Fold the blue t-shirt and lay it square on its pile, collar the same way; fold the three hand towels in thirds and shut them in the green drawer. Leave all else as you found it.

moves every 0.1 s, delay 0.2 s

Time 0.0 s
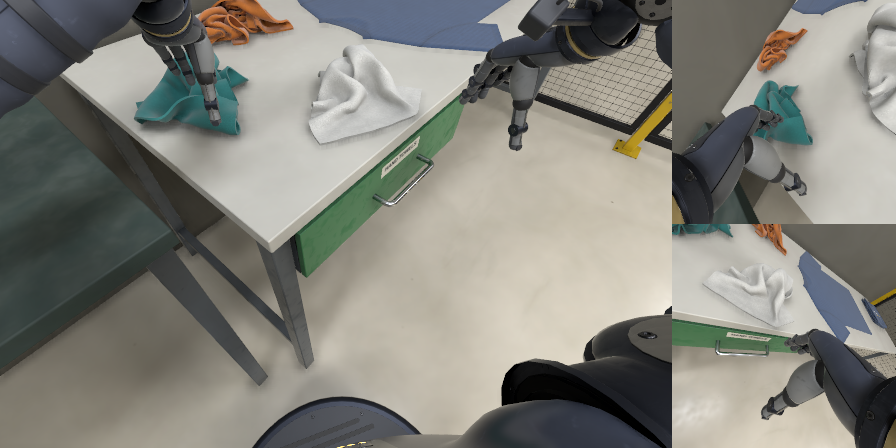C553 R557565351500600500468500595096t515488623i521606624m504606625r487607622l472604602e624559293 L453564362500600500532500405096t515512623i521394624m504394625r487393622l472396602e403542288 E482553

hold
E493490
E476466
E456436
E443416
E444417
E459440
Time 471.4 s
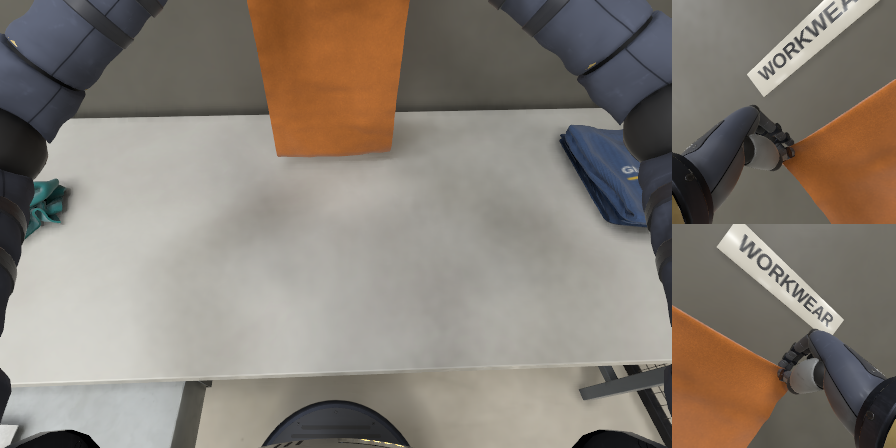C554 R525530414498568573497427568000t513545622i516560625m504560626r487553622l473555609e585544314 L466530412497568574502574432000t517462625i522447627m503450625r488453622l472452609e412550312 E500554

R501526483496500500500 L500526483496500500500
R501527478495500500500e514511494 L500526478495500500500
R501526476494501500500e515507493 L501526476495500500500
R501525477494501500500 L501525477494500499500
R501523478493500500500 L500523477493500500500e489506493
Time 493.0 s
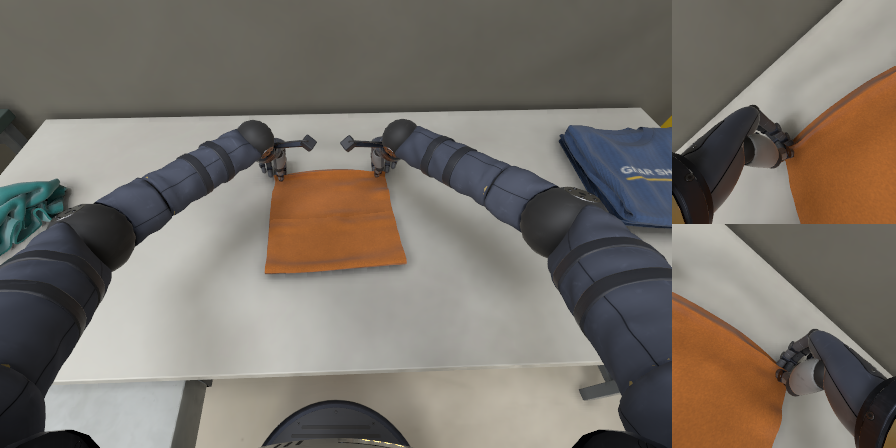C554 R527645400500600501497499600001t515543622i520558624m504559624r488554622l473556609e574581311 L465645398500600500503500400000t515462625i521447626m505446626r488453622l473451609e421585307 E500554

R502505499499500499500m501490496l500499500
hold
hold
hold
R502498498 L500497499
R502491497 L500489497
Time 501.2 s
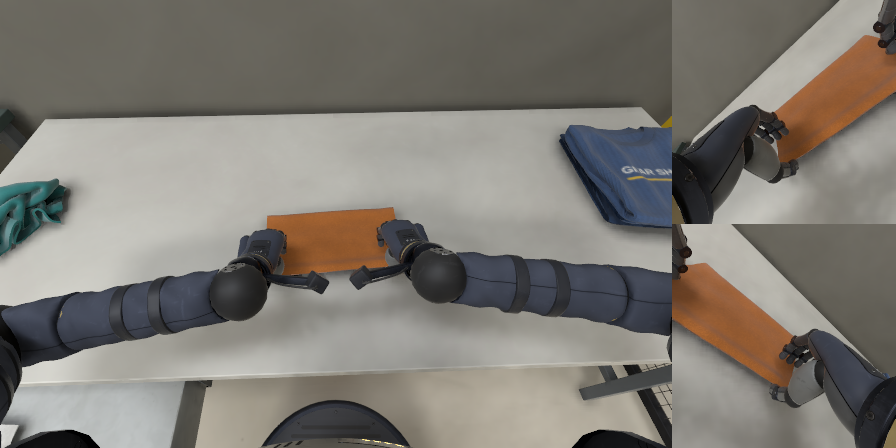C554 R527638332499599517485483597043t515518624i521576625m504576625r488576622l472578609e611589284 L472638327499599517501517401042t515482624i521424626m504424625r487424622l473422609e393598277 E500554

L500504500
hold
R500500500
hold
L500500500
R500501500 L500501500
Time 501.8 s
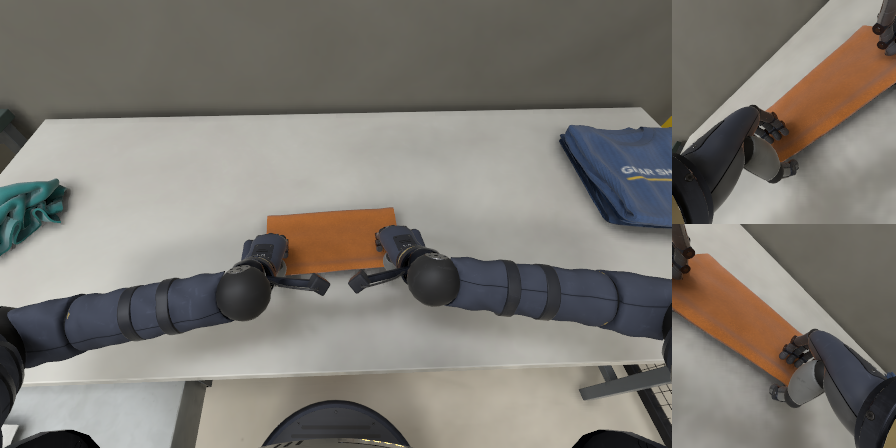C554 R527642332499599516485484598043t515518624i521576625m504576625r488576622l472578609e610590283 L472642327499599516501516401042t515482624i521424626m504424625r487424622l473422609e394599277 E500554

R500503501
R500504501 L500501500
R500504500
R500504500 L500501500
R500504501 L500501500
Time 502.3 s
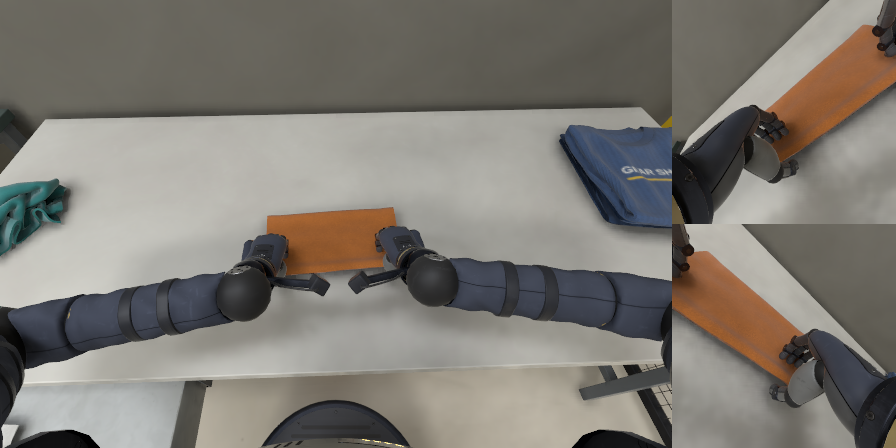C554 R527644332499599516485484598043t515518624i521576625m504576625r488576622l472578609e610591283 L472643328499599516501516401042t515482624i521424626m504424625r487424622l473422609e394599276 E500554

R500504501 L500501500
R500504500 L500501500
R500505500i500500501 L500502501
R500504501t500500501
hold
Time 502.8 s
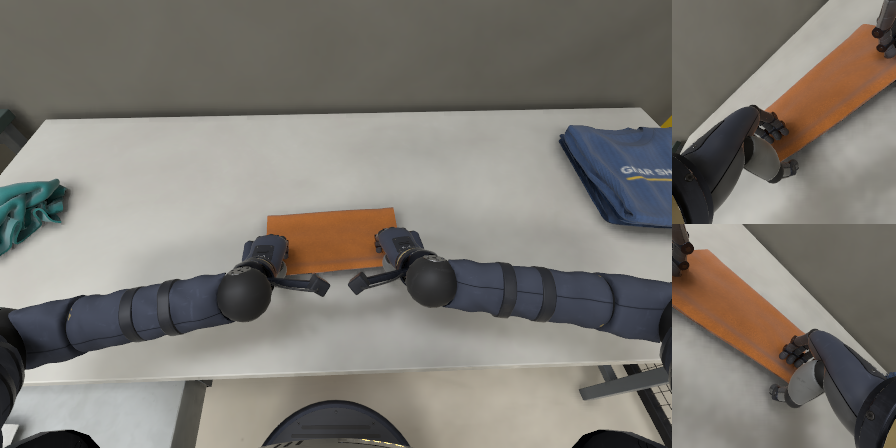C554 R527644333499599516485484597043t515518624i521575625m504575625r488576622l472578609e610591283 L472643328499599516501516401042t515482624i521424626m504424625r487424622l473422609e394599277 E500554

R500504500 L500501501
R500504500i500501500 L500502501
hold
Rt501500500
hold
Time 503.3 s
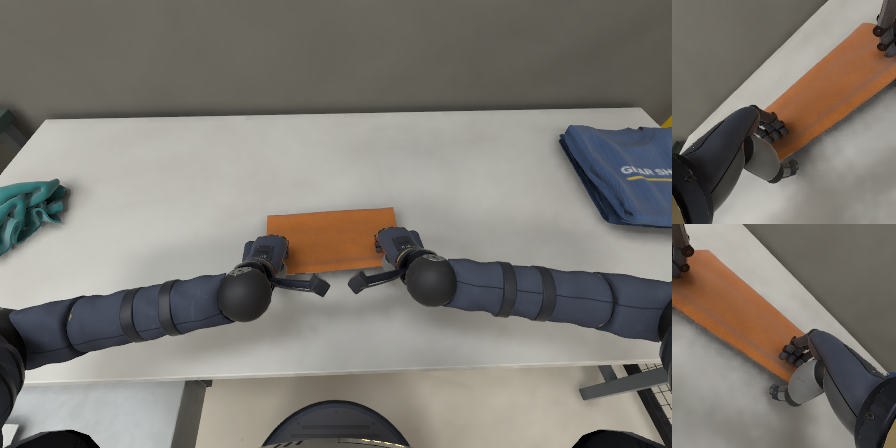C554 R527644333499599516485484598043t514518625i521575626m504576625r488576622l472578609e610591283 L472644328499599516501516401042t515482624i521424626m504424625r487424622l473422609e394599277 E500554

hold
R500503501t501505500i500494499m500495500r500495500l500496500 Lt500495500i500506500m500505500r500505500l500504500
R500503502i500494500 L500500503
R500503504i500494500r500495500l500496500 L500500504i500506500m500505500r500505500l500504500
R500503504t500505500i500495500m500495500r500495500l501496500 L500501504t500496500i500506500m500505500r500505500l500504500
R500503503t500504500i500494500r500495500l501495500 L500501504i500506500m500505500r500505500l500504500
R500503503t500504500i500494500m500496501r500495500l500495500 L500501504t500497500i500506499m500505500r500505500l500504500
R501502504t500505500i500494500m500496501r500495500l500495500 L500501504t500497500i500507499m500505500r500506500l500505500
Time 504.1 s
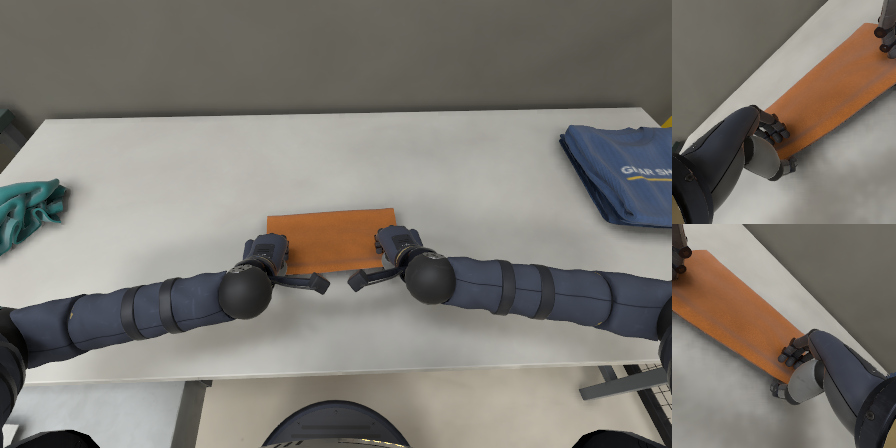C554 R526644334499599516485484598032t515522624i521569626m504570625r488570622l472573609e610591283 L472644329499599516501516401031t515476624i521431626m504430625r488430622l473427609e394599277 E500554

R501503503t500505500i500494500m500496501r500495500l500495500 L500501504t500496500i500506500m500505500r500506500l500505500
R501503503t500505500i500494500m500495500r500495500l500494500 L500501504m500504500r500506500l500505500
R501503503t500505500i500493500m500495500r500495500l500494500 L500502503t499496500i500505500m500504500r500506500l500505500
R501504503t500505499i500493499m500495500r500495500l500494500 L499502504t499496500i500506499m500504500r500506500l500506500
R501504504t500506499i500492499m500495500r500495500l500494500 L499502504t500496500i500506500m500504501r500506500l500506500
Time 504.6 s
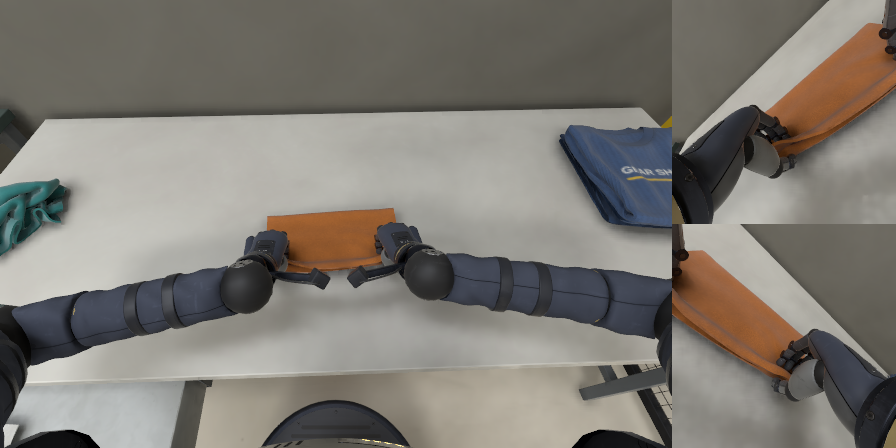C554 R526644336498599517485483597018t515529625i521561626m504562625r488562622l472565610e609591284 L472644331499599516501516401018t516472624i521439626m504438625r488439622l472434609e395599278 E500554

R501504503t500507499i500492499m500495500r500495500l500494500 L500503503t500495500i500505500m500504501r500506499l500506500
Rt500502499i500493499m500495500r500495500l500494500 Lt500494500i500505500m500504501r500506499l500506500
R501504500i499498499m500495500r500494500l500494500 Lt500494500i500506499m500505500r500506500l500506500
Rm500494500r500494500l500494500 L499504500t500492499i500506499m500506500r500505500l500506500
Rm500494500r500494499l501495499 Lt500496499i500506498m500506499r500504500l500506500
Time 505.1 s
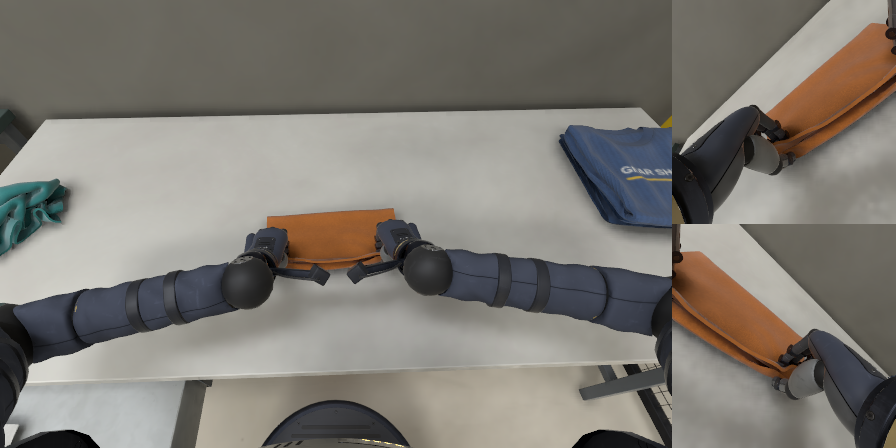C554 R526644338498599517485483597011t515530625i522555627m504556626r488555622l472556610e609591285 L472644333499599516501516401008t515468625i521446626m504444626r487448622l472443610e395599278 E500554

R501504500i500497499m500499499 Lt500492498i499503499m500502499
Rt500508499i500495499m500498498 Lt500487497i499505498m500503498
Rt500512498i500492498m500497498r500498500 Lt501482496i499507498m501504498
Rt500513497 Lt501483495
Rt500513497i499492498m500496499 Li499508497
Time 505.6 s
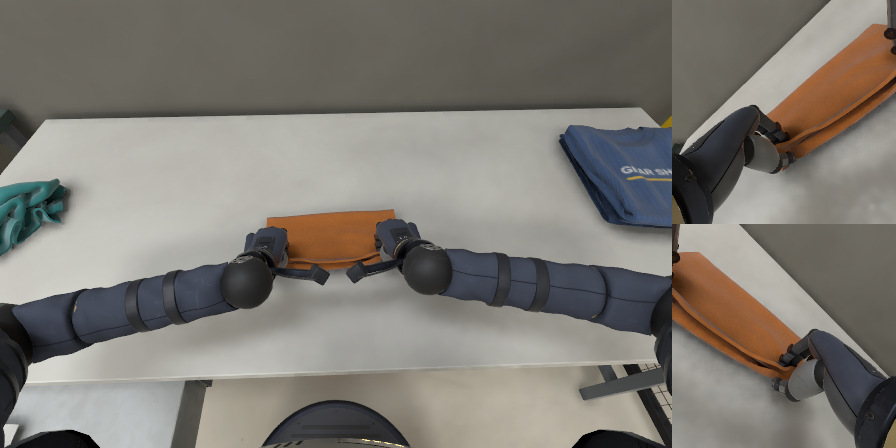C554 R526644338498599517485483597010t515529625i521555626m504553626r487548621l473549609e609591285 L472644333499599516501517401006t515468626i521448626m504447626r487452622l472451610e395599278 E500554

Rm500495499 Lt501483495i499508497m500506498
Ri499492497
Rt500512497i500492497m501495498
Rt501513497i500492497m501495498
hold
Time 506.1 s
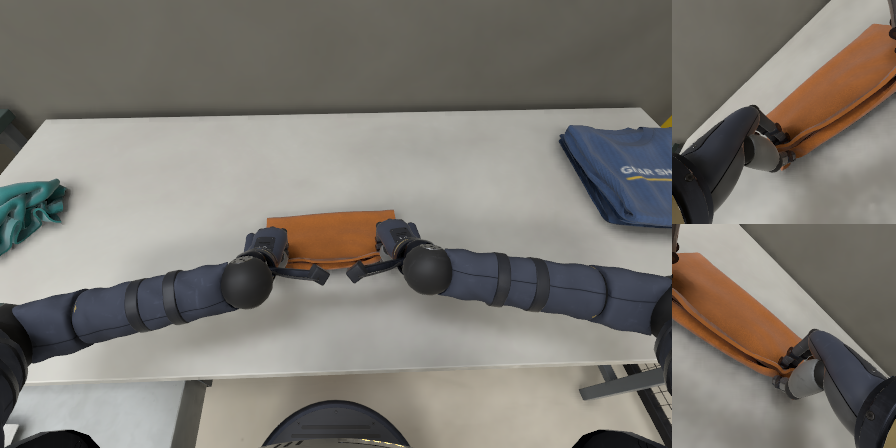C554 R526644338498599517485483597005t515532625i521552626m503552626r487547622l473549609e609591285 L472644333499599517501517401004t515467626i522448626m504447626r487452622l472451610e395599278 E500554

R501503500t501520494i499488496m500493497 L499502500t502476492i498512496m501507497
R501499500t502532487i498481492m501489495 L499498500t503464485i498518492m501510495
R501493501498500499500t504540480i497476488m501487493 L499492501t505456477i497524488m501513493
R501486503t504540479i497476488m502487493 L499484502
R501480503499500500500i498475488m501487493 L500480503499500500500m501513493
R501478504499501500500 L500478504
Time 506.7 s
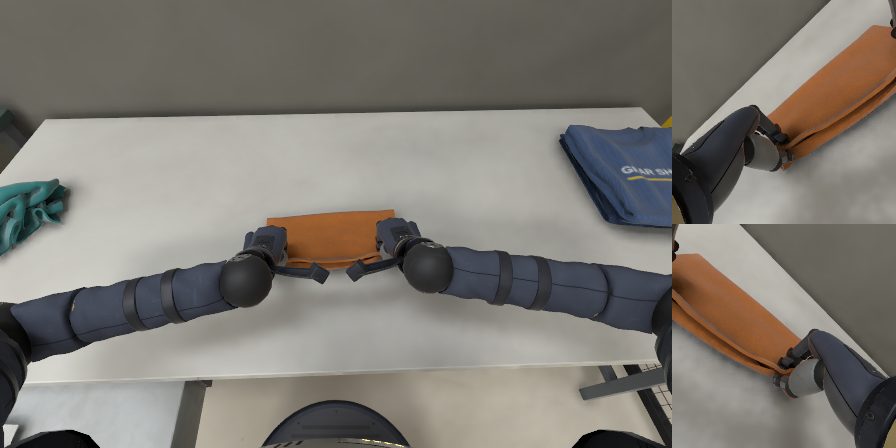C554 R526642337499599516485484598002t515535625i520552626m504550626r487547622l473549609e609590285 L472642333499599516501516401002t515465626i520448626m504447626r487452622l472451610e394598278 E500554

R501479506499501500500t505539479i497474487 L500479506498500500500
R500480507498500500500m501487493 L500480508
R501480508e499487510 L501480509499501500500e501489512
R500480508499501500500 L501479510499501500500
R501480508498501500500 L501480509498501500500
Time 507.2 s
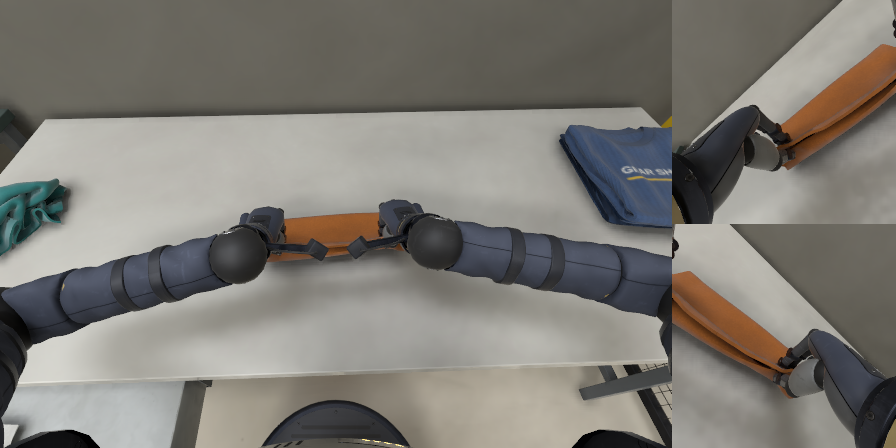C554 R526631340499599513485487598000t516535624i522552626m505549626r487547622l473549609e609586288 L472631335499599514501514401002t516465625i522448626m507447626r487453622l472451610e395595282 E500554

R502480507498501500500 L502480508498501500500
R503479506498501500500 L503480509498501500500
R504480505498501499500 L504480509498501500500
R505479506498502500500 L505479508498502500500
R506480506498502500500 L506480507498502500500
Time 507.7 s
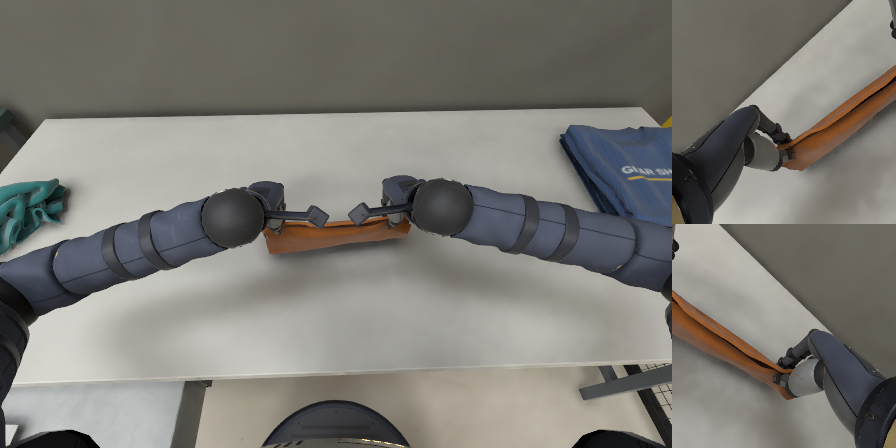C554 R527620344499600510487490599000t516535624i522552626m506549626r487547622l473549609e609580292 L473620340499599511499511401002t516465625i522448626m507447626r487453622l472451610e396590288 E500554

R508480505498502500500 L508481507498501500500
R510482502498502500500e505486501 L509482505498501500500
R511483501498501500500 L511482504498502500500
R513484500498501500500 L513483503499502500500
R514486499499502500500 L514486503499502500500
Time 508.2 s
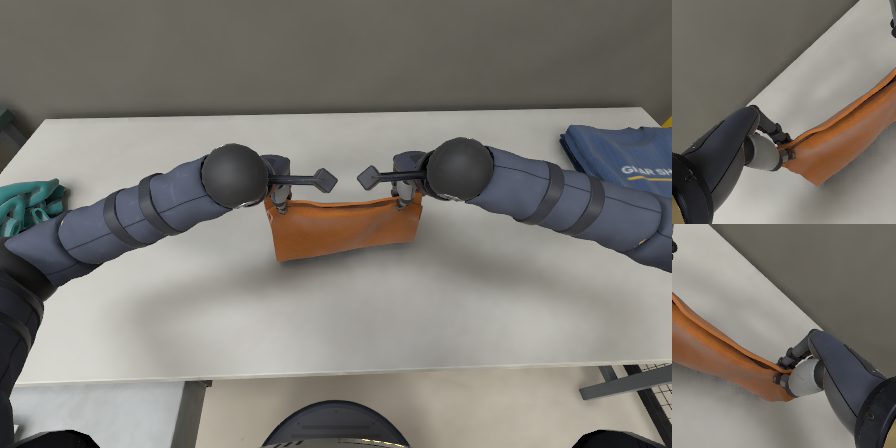C554 R531609346500600506491494599000t516535624i522552626m506549626r487547622l473549609e611574294 L477609344500600507497507400002t516465626i522448626m507447626r487453622l472451610e401586295 E500554

R511489499499502500500 L511489502
R508493499 L507494501499501500500
L504497500
hold
hold
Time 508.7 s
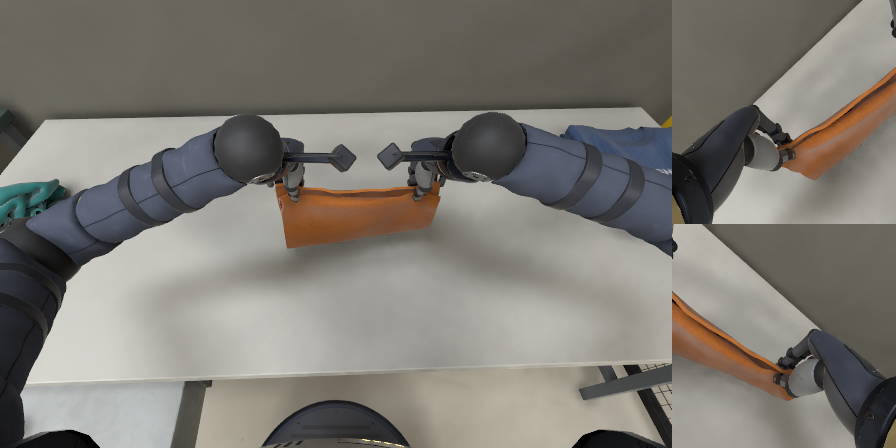C554 R537603346500600504493496600000t516535624i522552626m506549626r487547622l473549609e614570292 L483603345500600505494505400002t516465626i522448626m507447626r487453622l472451610e407583301 E500554

hold
hold
hold
hold
hold
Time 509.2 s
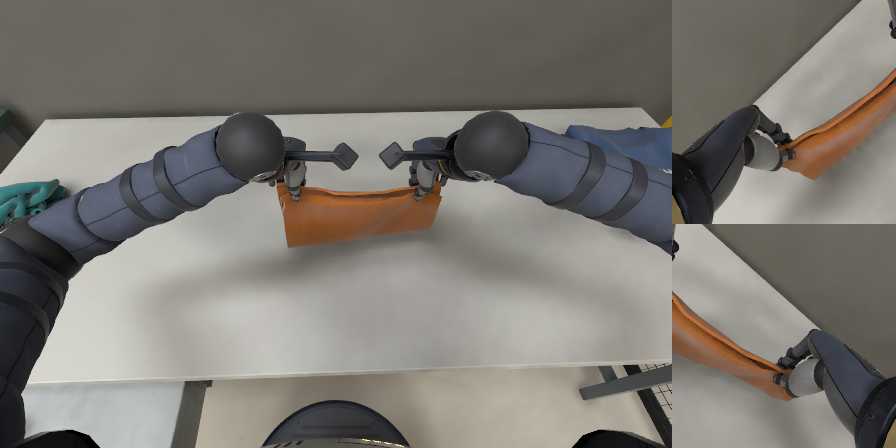C554 R537603346500600504493496600000t516535624i522552626m506549626r487547622l473549609e615570292 L483603345500600505493505400002t516465626i522448626m507447626r487453622l472451610e407583301 E500554

hold
hold
hold
hold
hold
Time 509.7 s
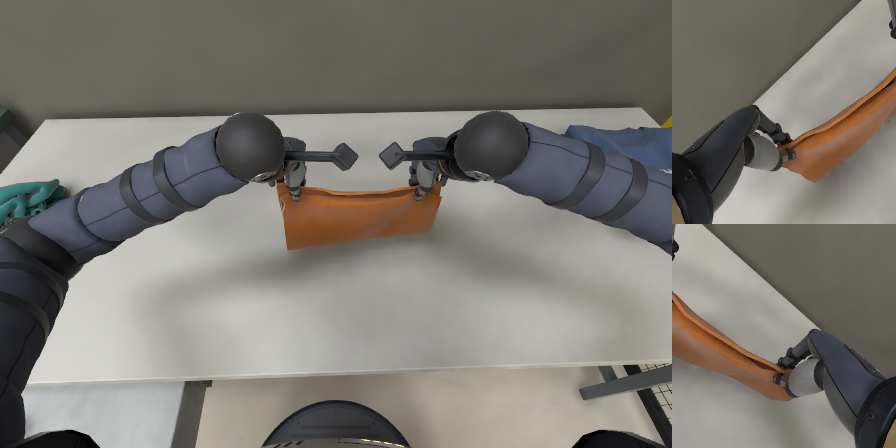C554 R537603346500600504493496600000t516535624i522552626m506549626r487547622l473549609e615570292 L483603345500600505493505400002t516465626i522448626m507447626r487453622l472451610e407583301 E500554

hold
hold
hold
hold
hold
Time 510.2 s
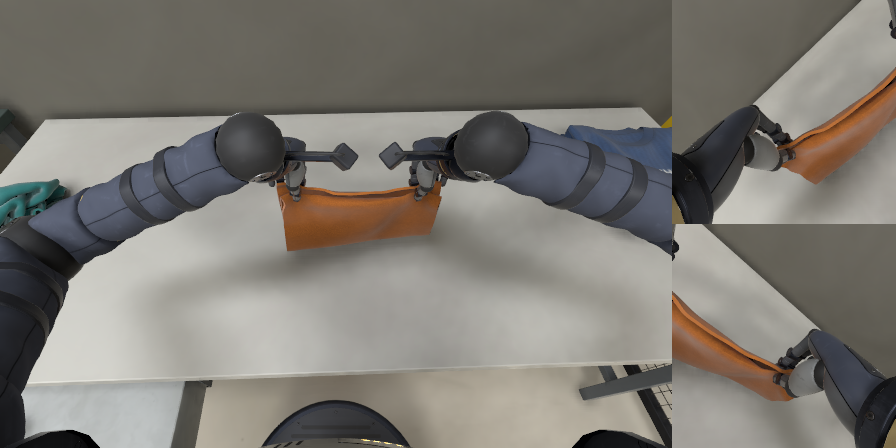C554 R537603346500600504493496600000t516535624i522552626m506549626r487547622l473549609e615570292 L483603345500600505493504400002t516465626i522448626m507447626r487453622l472451610e407583301 E500554

hold
hold
hold
hold
hold
